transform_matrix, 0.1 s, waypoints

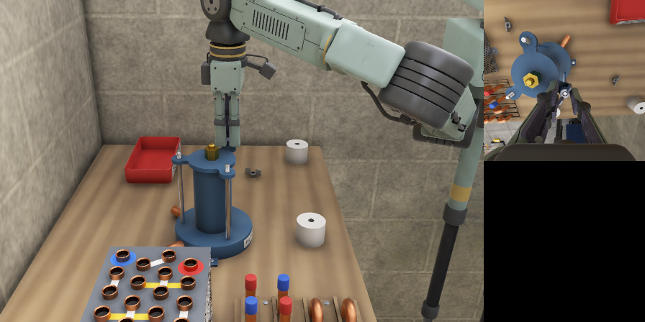R 648 80 194, 0 1 -100, -2 -100 -1, 21. Base. Camera 564 933 568, 6 -89 -45, -100 -7 0
matrix: 1.000 -0.019 -0.003 0.648 -0.019 -1.000 0.007 0.080 -0.003 -0.007 -1.000 0.194; gripper: 0.021
base: 0.000 0.000 0.000

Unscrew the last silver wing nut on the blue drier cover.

matrix: 0.900 0.437 0.001 0.648 0.437 -0.900 0.000 0.079 0.001 0.000 -1.000 0.194; gripper: 0.046
